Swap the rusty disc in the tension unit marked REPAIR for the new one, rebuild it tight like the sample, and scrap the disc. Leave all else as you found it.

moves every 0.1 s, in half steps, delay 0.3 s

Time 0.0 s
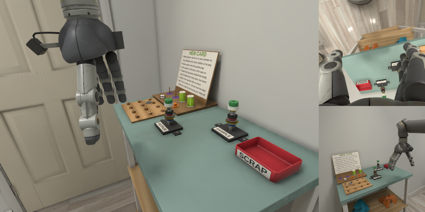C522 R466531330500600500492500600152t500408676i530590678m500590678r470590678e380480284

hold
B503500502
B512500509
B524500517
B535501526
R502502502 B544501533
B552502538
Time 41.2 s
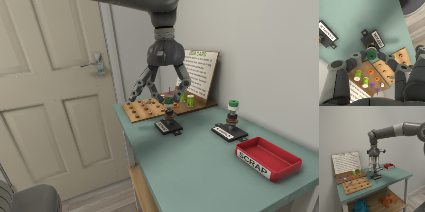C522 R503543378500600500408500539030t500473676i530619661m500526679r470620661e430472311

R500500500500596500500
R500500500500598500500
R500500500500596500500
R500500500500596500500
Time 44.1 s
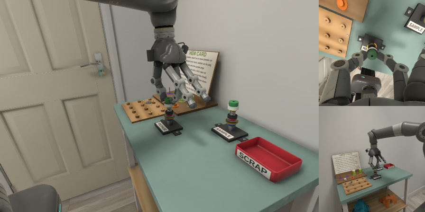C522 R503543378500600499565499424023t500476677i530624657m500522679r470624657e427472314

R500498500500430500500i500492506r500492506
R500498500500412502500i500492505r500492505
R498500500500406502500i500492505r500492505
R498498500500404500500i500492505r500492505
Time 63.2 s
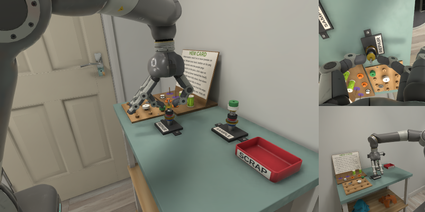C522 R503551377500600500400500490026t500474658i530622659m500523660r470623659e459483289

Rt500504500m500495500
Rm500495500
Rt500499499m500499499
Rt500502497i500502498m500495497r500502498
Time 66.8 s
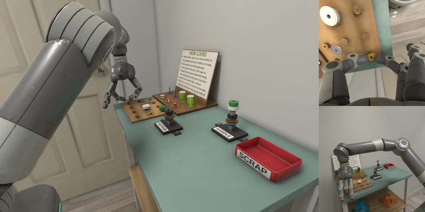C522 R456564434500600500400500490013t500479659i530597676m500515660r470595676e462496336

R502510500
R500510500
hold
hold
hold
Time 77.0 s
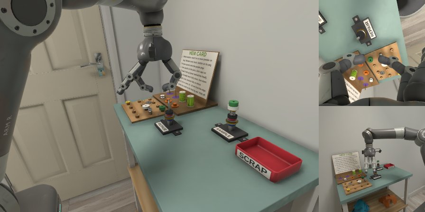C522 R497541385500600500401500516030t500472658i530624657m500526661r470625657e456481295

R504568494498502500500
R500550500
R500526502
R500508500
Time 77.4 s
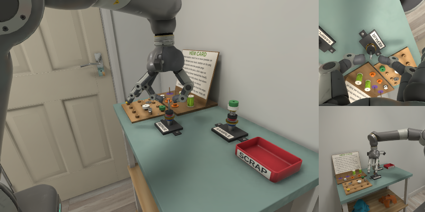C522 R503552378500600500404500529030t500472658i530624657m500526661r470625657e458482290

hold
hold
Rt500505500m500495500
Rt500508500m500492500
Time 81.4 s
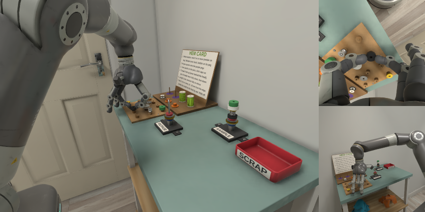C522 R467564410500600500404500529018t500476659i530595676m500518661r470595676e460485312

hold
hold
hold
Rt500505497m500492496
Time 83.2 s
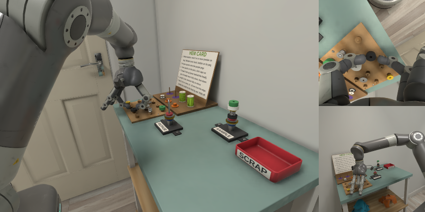C522 R467564410500600500404500529027t500474657i530622659m500524660r470622659e460485312

R537420466e479486477
R554438452e487490469
R568460441498502500500e493492464
R573478435e496494460
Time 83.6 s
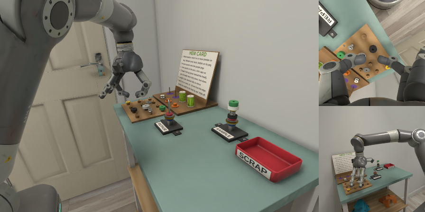C522 R469549408500600500404500529027t500474657i530622659m500524660r470624657e455482310

R577492431
R577500431
R575502433500502500500i500504496
R566512441
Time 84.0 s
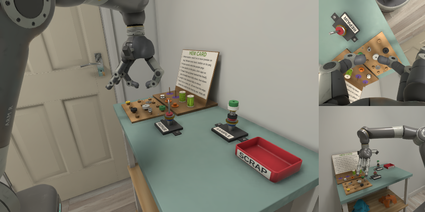C522 R482539396500600501405500530027t500474657i530622659m500524660r470625657e453480302

R552530454
R531554473e519512479
R514576489e525516483
R502578498e522514489
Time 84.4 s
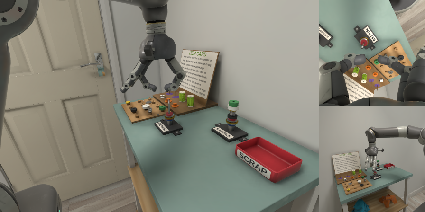C522 R500541380499600501405499531027t500474657i530622659m500524660r470625657e454480292

R498558500e516508493
R498532500e510504496
R500512500e504502498
hold
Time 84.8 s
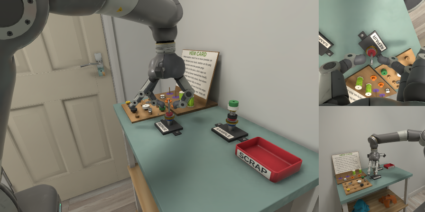C522 R503554378499600500405499531027t500474657i530622659m500524660r470625657e458483290

hold
hold
Rt500508500i500502498m500492500
Rt500501500m500499500
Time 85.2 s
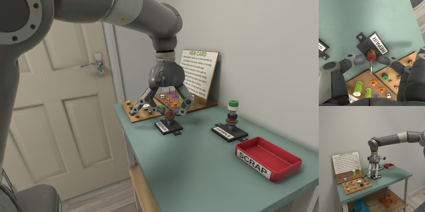C522 R503559378500600500405500531027t500474657i530622659m500524660r470625657e459483289

Rt500503499i500501499m500494498r500496503
Rt500503500i500503497m500495500r500501500
Rm500496501r500501499
Rt500499501m500501501
Rt500502498i500502498m500495497r500498502
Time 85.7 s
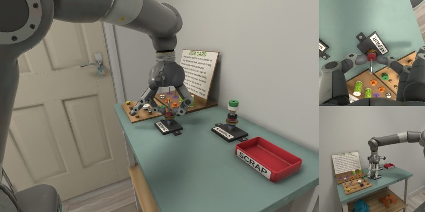C522 R503559378500600500405500531019t500477657i530621661m500519659r470622659e459483289

Ri500499500r500494505
R500500500t500503498m500495498r500493505
R500494500i500500499r500493506
R500478500t500504499i500502499m500494498r500495504
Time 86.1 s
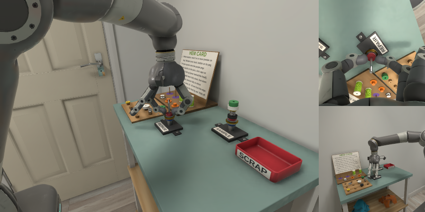C522 R503559378500600500405500531017t500478658i530619662m500518659r470623658e459483289

R500458500t500505498i500502498m500493497r500494504
R500444500i500501499m500492497r500494504
R500438500t500506497i500498501m500491496r500494504
R500444500t500507497i500494504m500490495r500494504
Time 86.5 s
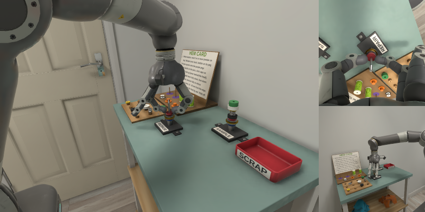C522 R503555378500600501405500531016t500478658i530615665m500517660r470615665e457482290

R500454500
R498462504t500508496i500493505m500488494r500495503
R492468510i500493504r500495503
R481478533t500509496m500487494r500495503
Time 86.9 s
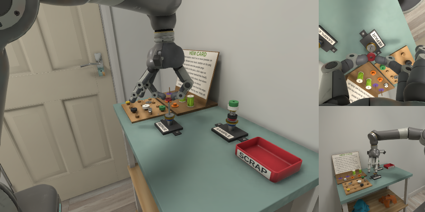C522 R503543378500600501405500531016t500478658i530612667m500517660r470608670e454480292

R468488561i500496502m500486493r500495503e518510541
R455498584t500510495i500494503r500495502e524514553
R450500592i500493503m500485492r500496502e521516563
R450500592i500494503r500496502e517518569
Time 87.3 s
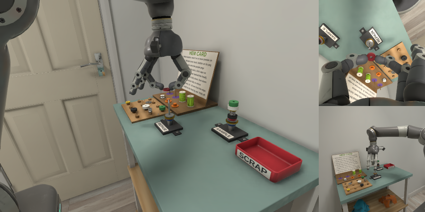C522 R501537381500600501405500531016t500478658i530604672m500517660r470603672e454480295

R450500592i500496502e513520572
R450500592e509522576
R450502592e503524580
R450508592e499528580
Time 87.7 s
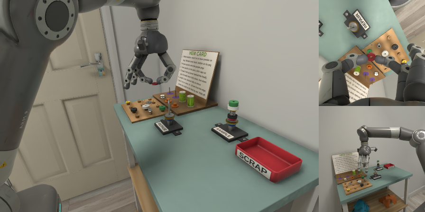C522 R490536400500600500405500531016t500478658i530598675m500517660r470597675e458484309

R450518590e497532580
R453536582e499534572
R459558572e504534558
R472576555e516532537
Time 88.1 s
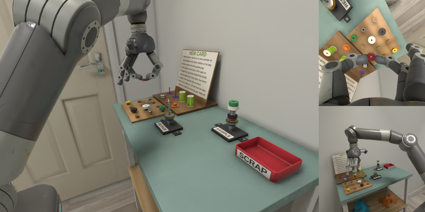C522 R479537421500600500405500531016t500478658i530596676m500517660r470596676e459489327

R483590537e525528517
R491586518502500500500e528524503
R496566506e526516495
R500538500e518508493
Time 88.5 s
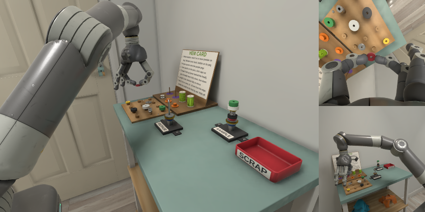C522 R470551438500600499405500531016t500478658i530596676m500517660r470596676e461499342

R502514498
hold
hold
hold
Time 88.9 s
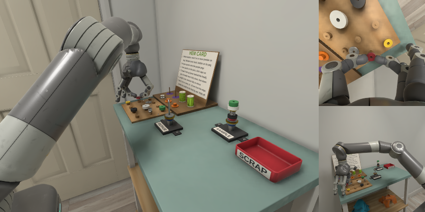C522 R469563440500600500405500531016t500478658i530596676m500517660r470596676e464501341

R500504500
R502508500
R502510498
R500508498
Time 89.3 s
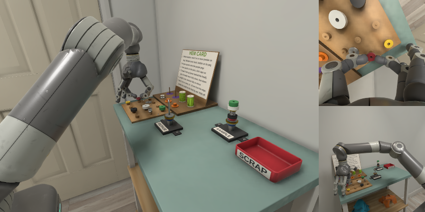C522 R469564440500600500405500531016t500478658i530596676m500517660r470596676e465501341

hold
hold
hold
Rt500505497m500492496
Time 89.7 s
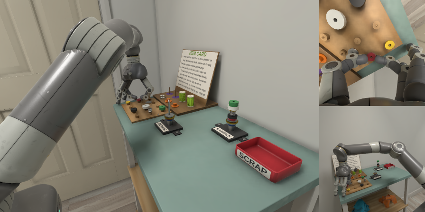C522 R469566439500600500405500531016t500478658i530596676m500517660r470596676e465501341

Rt500501500m500499500
Rt500498500m500501500
Rt500497500m500503500
Rt500495500m500505500
Rt500494500i500514492m500509500r500514492
Ri500519489r500517490
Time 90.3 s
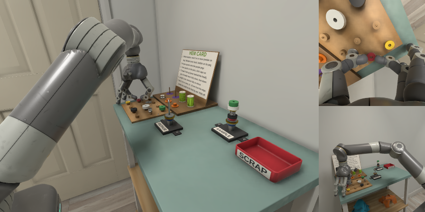C522 R469566439500600500405500531018t500477658i530596676m500518660r470596676e465501341

Ri500520488r500519488
Ri500515489r500515490
Ri500510492r500511491
R500488500r500507494
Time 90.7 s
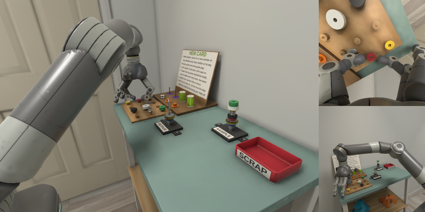C522 R469566439500600500405500531031t500472658i530614666m500526660r470612667e465501341

R500468500r500503497
R504442494i500502498r500503497
R509416484500498500500
R519408463500494500500
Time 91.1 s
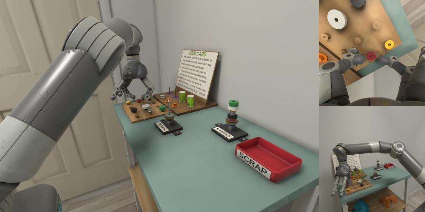C522 R469563439500600500405500531033t500471658i530623658m500527660r470620661e464500341

R532420441500490500500r500503497e490468456
R543446422500488500500r500503497e503470436
R550472410498486500500r500503497e507468420
R552490404498484500500r500503497e506468414
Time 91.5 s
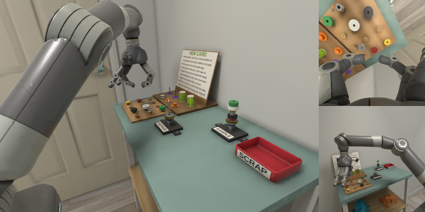C522 R473545432500600501404500527033t500471658i530625657m500527660r470618663e460494335

R552498404498484500500e502474414
R552500402498484500500r500505496e499478418
R552500402498484500500r500506495e493480420
R554502402498486500500r500506495e489482424
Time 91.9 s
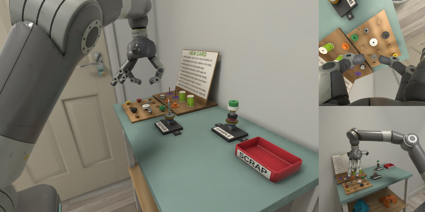C522 R485541411500600501401500515033t500471658i530625657m500527660r470616665e461487316

R552502402498486500500r500505496e487486430
R548506410498486500500r500505496e489492436
R543516422498488500500r500504496
R532542445498492500500
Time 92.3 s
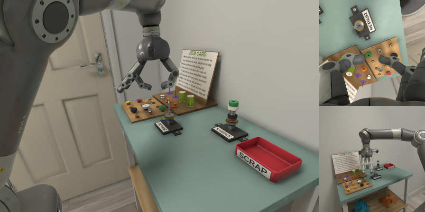C522 R495541393500600501400500505033t500471658i530625657m500527660r470619662e460484302

R513576473r500503497
R502582494r500503497
R500564502500500500500
R500538500
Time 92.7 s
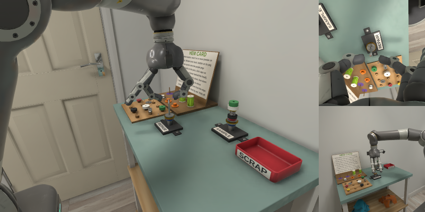C522 R503550377500600500400500496033t500471658i530625657m500527660r470621661e459483288

Rr500503497
hold
Rr500503497
R500500500r500503497
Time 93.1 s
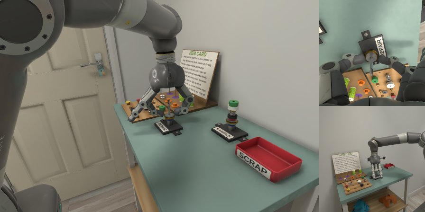C522 R503560378500600500400500496033t500471658i530625657m500527660r470620661e462485288

Rt500509500m500491500r500506495
Rt500501499m500498499
Rt500504498i500496503m500494497r500504497
Rt500503500i500500501m500495500r500503497
Rt500508500i500501499m500496501
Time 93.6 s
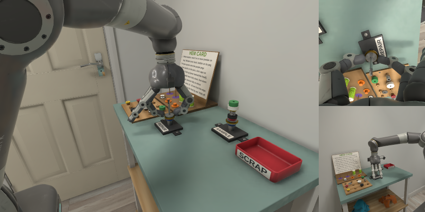C522 R503560378500600500400500497024t500475658i530625657m500522660r470622660e462485287

Rt500499500i500502499m500499500
Rt500502497i500496503m500494496r500496503
Rt500505495i500493506m500488493r500493506
R500498500t500507495i500493506m500487493r500492506
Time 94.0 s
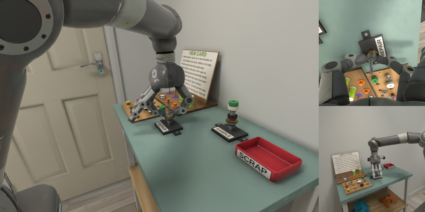C522 R503560378500600500400500497022t500476659i530625657m500521661r470624657e462485287

R500494500t500510496i500492506m500486494r500492506
R500478500i500492506r500492506
R500454500i500492506r500492505e490494504
R500436500i500492505r500492505e486490509
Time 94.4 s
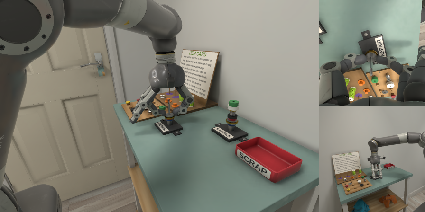C522 R503559378500600500400500497022t500475658i530617664m500520659r470616664e462485287

R500432500i500492505m500485493r500492505e483488513
R500440500i500492505r500492505
R500452500i500492504r500492505
R496462504i500495503r500492504
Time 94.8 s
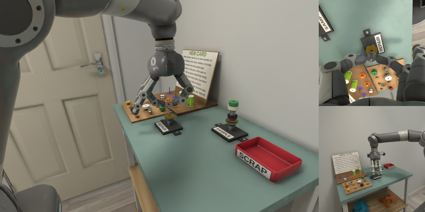C522 R503547378500600501400500496022t500475658i530606671m500520660r470606670e459483289

R490468510
R473476527i500497501
R450488554i500499500r500498501
R433498571i500499500
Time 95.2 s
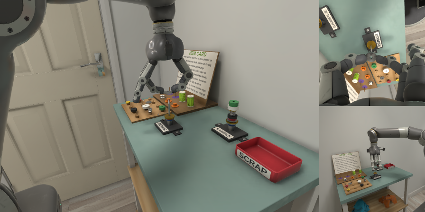C522 R502538379500600501400500496022t500475659i530600675m500520660r470597676e456481292

R429502577i500497501e506504548
R427500579e510508552
R427500579e506508556
R427506577e504510558
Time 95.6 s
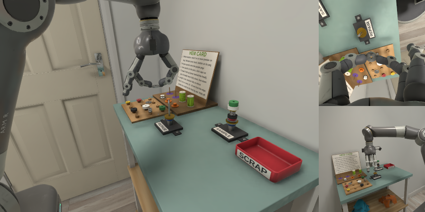C522 R489536392500600500400500497022t500475659i530597675m500520660r470595676e456481301

R429516577
R435536571
R442556562
R456576548
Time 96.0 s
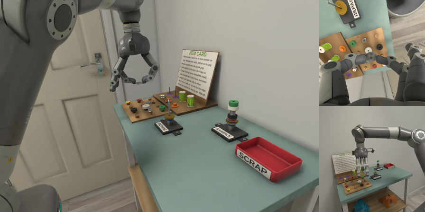C522 R473538410500600499400500497022t500475659i530595676m500520660r470595676e457484314

R471592533e533528521
R485588517
R494568506
R498540500
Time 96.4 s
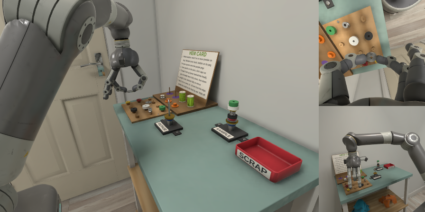C522 R462554421501600499400501497022t500475659i530595676m500520660r470595676e461489323

R502516498
hold
hold
hold
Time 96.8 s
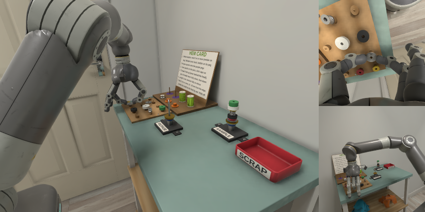C522 R461564422500600500400500497022t500475659i530595676m500520660r470595676e464491323

R500504498
R500508498
R502510500
R502510500
hold
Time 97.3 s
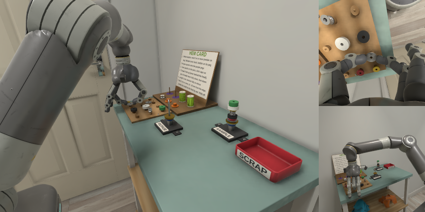C522 R461564422500600500400500497022t500475659i530595676m500520660r470595676e464491323

hold
hold
Rt500505498m500492497
Rt500499500m500499500
